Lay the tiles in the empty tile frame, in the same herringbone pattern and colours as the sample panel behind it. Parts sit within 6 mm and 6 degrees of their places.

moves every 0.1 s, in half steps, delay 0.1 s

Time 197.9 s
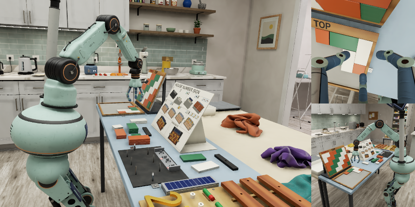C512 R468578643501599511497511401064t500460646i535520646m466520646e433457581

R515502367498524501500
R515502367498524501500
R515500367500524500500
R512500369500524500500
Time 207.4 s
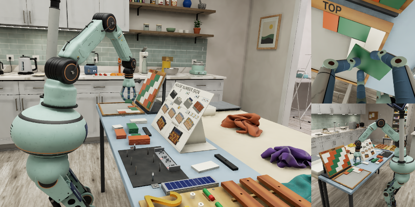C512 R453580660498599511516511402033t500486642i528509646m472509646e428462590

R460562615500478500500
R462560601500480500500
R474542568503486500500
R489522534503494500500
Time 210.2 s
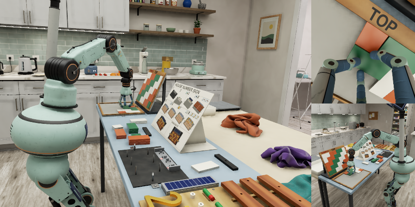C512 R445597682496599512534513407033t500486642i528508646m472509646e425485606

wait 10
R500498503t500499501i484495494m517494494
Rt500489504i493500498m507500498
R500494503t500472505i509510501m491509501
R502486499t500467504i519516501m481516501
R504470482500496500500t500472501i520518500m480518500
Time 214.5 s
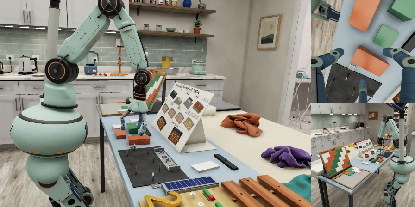C512 R477589515485599497596516523093t500446647i547527646m453527646e451447525

hold
R502500499499500498500
hold
hold
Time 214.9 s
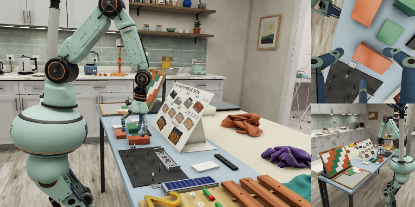C512 R478589514485599496596515524093t500446647i547527646m453527646e451447525

R500518503t500506500i494497500m505497500
R500534503500498500500t500512500i489494500m511494500
R501530502t500512500i489494500m511494500
R501518502t500512500i490494500m510494500
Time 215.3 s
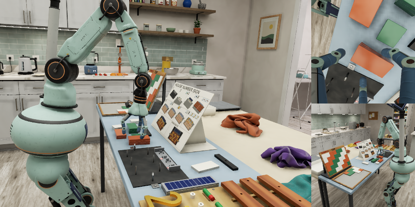C512 R478593514485599496596515525082t500452647i542525646m457525646e454450525

R500508500500500500500t500512500i490494500m510494500
Rt500512500i490494500m510494500
Rt500512500i490494500m510494500
Ri499500500m504498500
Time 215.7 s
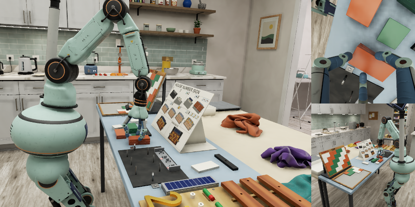C512 R478595514485599496596516525051t500469647i530517647m470517647e455452525

Rt500501499i496498499m504498499
Rt500500498i494497497m506497497
Rt500502498i490495497m509496497
Rt500505499i490495498m509496498
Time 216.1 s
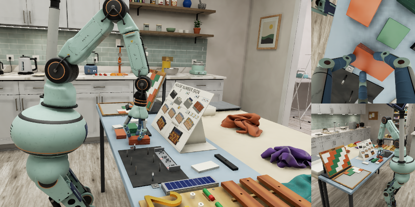C512 R478595514485599496596515525045t500474645i529515646m472515646e455451525

Ri490496498m509496498
Rt500504499i489496497m511496497
Rt500503499i488496497m512496497
Rt500503499i487496496m513496496
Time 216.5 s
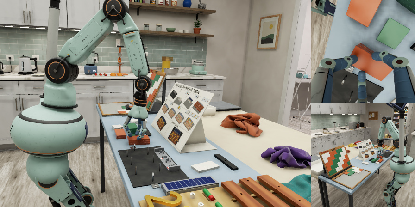C512 R478595514485599496596515525039t500480644i528513646m472512646e455451525

Rt500503499i486495496m514496496
Rt500503499i485495495m515495495
Rt500503499i483495495m516495495
R500500500t500503499i482495494m518495494
R500496500
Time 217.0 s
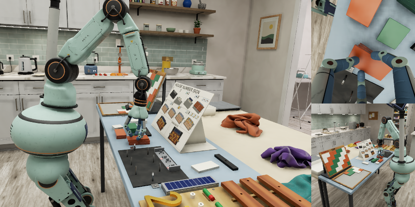C512 R478595514485599496596516525035t500483643i528510646m472510646e455452525

R497486510500496500500
R490472526500490500500
R480462553500482500500
R466460587500470500500
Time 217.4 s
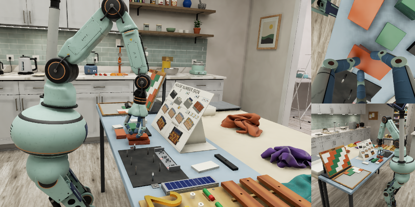C512 R477592517485599495595515528034t500485642i528510646m472509646e453449526

R459466613500460500500
R454478624500456500500
R451488629501454502500
R451496629503452500500
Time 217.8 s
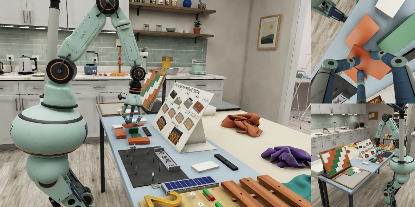C512 R468584543488599490581516557034t500485642i528510646m472509646e440442543

R451500629503452500500
R451500629501454502500
R453500628501454502500
R453500628504454502500
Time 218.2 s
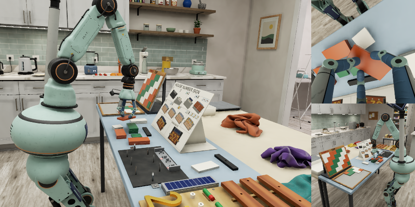C512 R457584571492599486556516582034t500485642i528510646m472509646e434443558

R453500628504456502500
R451500629503454500500
R453502628503454500500
R451504629501454502500
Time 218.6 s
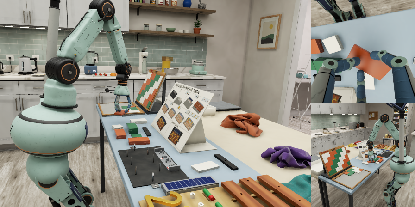C512 R447584599497599485524515596034t500485642i528509646m472509646e427447572

R453512628501454502500
R453524628503452500500
R453530622503454500500
R456534616501458502500
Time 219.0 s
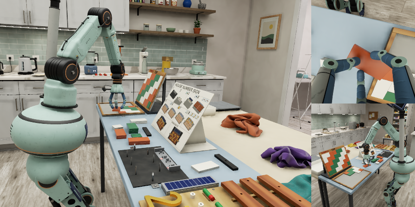C512 R437588626502599485489515598034t500485642i528510646m472509646e421456588

R466530593501468502500
R480518556503480500500
R491508527503490500500
hold
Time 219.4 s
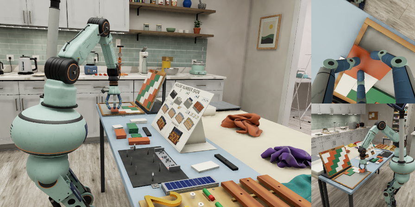C512 R430593643505599485469515594034t500485642i528510646m472509646e417464597

hold
hold
hold
hold
hold
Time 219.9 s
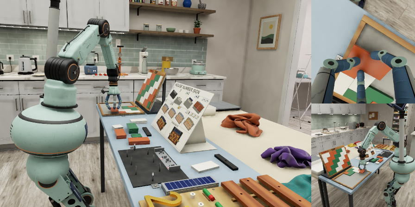C512 R430593644505599486468515594034t500485642i528509646m472509646e417464597

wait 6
R500504500503500500500
R498510501
R498512501
R500512500
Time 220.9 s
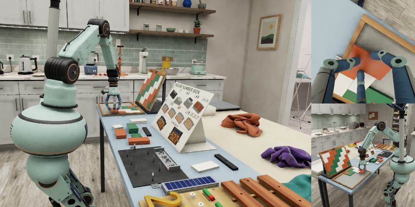C512 R430595644504599487468514594034t500485642i528509646m472509646e417465597

R502510499
R503508498
R504504499
R506502498
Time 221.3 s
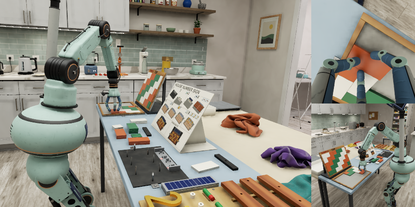C512 R431597644504599487468513594034t500485642i528509646m472509646e418466598

hold
hold
hold
hold
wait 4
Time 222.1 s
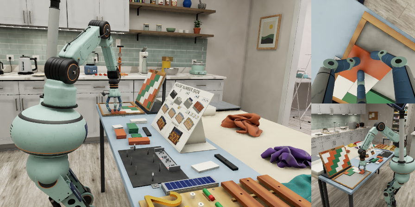C512 R431597644504599487468513594034t500485642i528510646m472509646e418466598

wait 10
R500500497i483494494m516495494
R502498496t500491502i491499497m508499497
R502492496t500471505i510510501m490510501
R502482493t500460505i524518501m475518501
R509458483500504500500t500464501i526520500m474520500
R521436466500508500500t500479499i518513499m482514499
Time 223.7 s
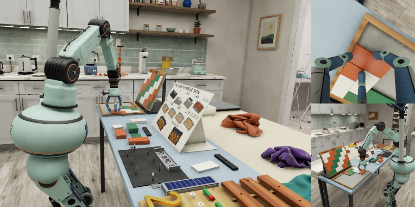C512 R432594642504599487469513594079t500452648i542522648m458521648e418462595

R541426435500514500500
R557428407499520498500
R565448394499522498500
R567472390498522501500
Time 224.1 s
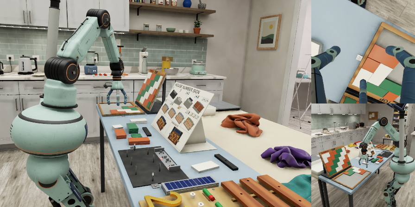C512 R442579627504599488480513597108t500438647i554531647m446531647e422449578

R568490386498524501500
R570498385497524500500
R570500388497524500500
R571502386497524500500
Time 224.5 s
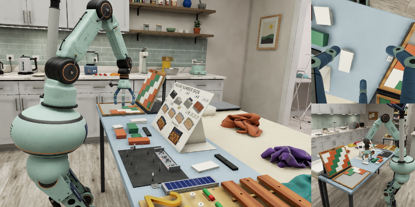C512 R454576605501599487495513599108t500438647i554531647m446531647e427444568

R570502388499524498500
R568500389499524498500
R571500386497524500500
R570500388496522498500
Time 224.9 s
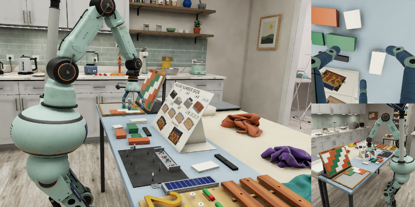C512 R471576577498599487516513598108t500438647i554531647m446531647e435442553

R570502388496522498500
R570502388497524500500
R571500386497524500500
R570500388499522498500
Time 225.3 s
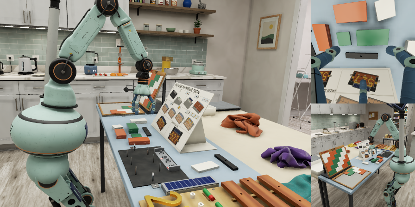C512 R486576552495599487533514593108t500438647i554531647m446531647e442443543

R570500388499524498500
R573500385497524500500
R573500388497522500500
R573502388497524500500
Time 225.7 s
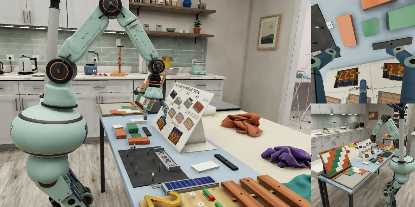C512 R501576527492599488549514586108t500438647i554531647m446531647e451448532

R571502386497524500500
R571500389499522498500
R571500389499522498500
R571500389497524500500
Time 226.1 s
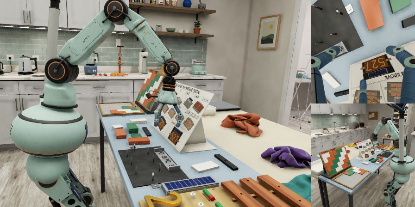C512 R517576503490599489563515576108t500438647i554531647m446531647e460457520

R573506388497524500500
R572514391499522498500
R573530388499524498500
R574544390499524498500
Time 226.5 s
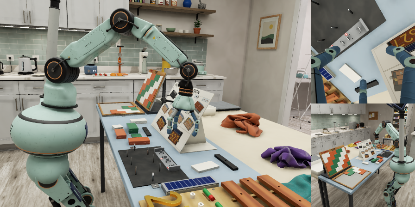C512 R532578478488599491576516563108t500438647i554531647m446531647e471474506

R567550400499520498500
R558550412499518498500
R540538441499512498500
R524524469499506498500
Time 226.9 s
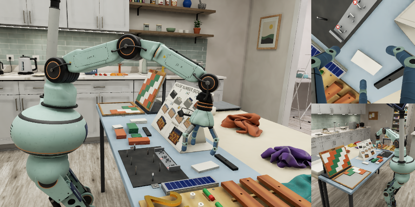C512 R545589457486599493585516551108t500438647i554531647m446531646e478502494

R511508489
hold
hold
R500502500
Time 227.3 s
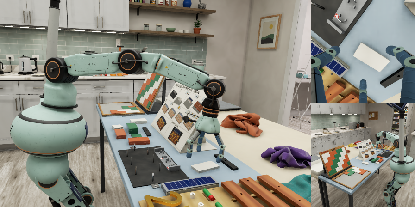C512 R547590455486599492586516549108t500438647i554531647m446531647e478506493

hold
hold
R500502500
hold
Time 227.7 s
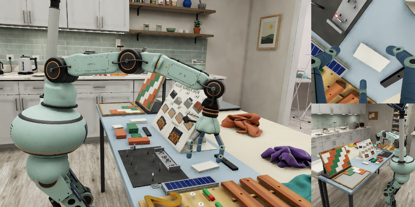C512 R547591455486599492586516549108t500438647i554531647m446531647e478506493

hold
hold
R500522500500502500500t500513500i490495500m509494500
R500542500500504500500t500514500i489494500m511494500
R500542500500504500500i489494500m511494500
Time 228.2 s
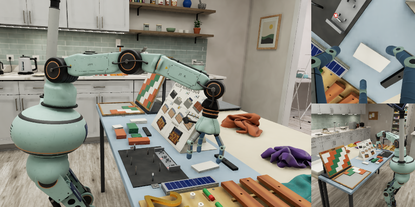C512 R547594455486599492586516548097t500445647i549528647m450528647e479510492

R500530500500504500500i489494500m511494500
R500522500i490494500m510494500
R500514500t500503500i490494500m510494500
Rt500511500i490494500m510494500
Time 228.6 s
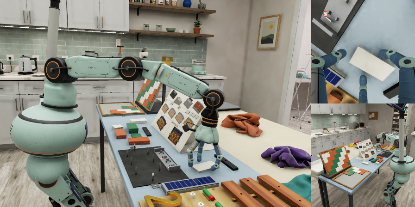C512 R547601455486599493587516546073t500452647i537521647m463521647e479514492

Rt500512500i490494500m510494500
Rt500512500i489494500m510494500
Rt500512500i500501500m499501500
Rt500512500
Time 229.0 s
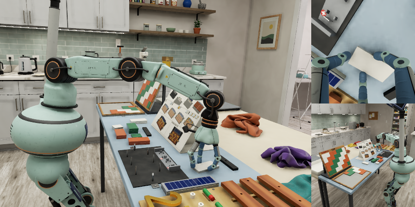C512 R547601455486599493587516546052t500466647i529515648m470516648e479514492

Rt500501500i495498499m505499499
Rt500500498i489495497m511495497
Rt500500498i488494497m512494497
Rm510495497
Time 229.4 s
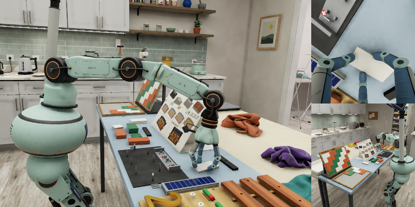C512 R547601455486599493587516546046t500471646i528514647m471515647e479514492

hold
Rt500501500i489497497m511497497
Rt500502499i488497496m512496496
Rt500503499i487496496m513496496
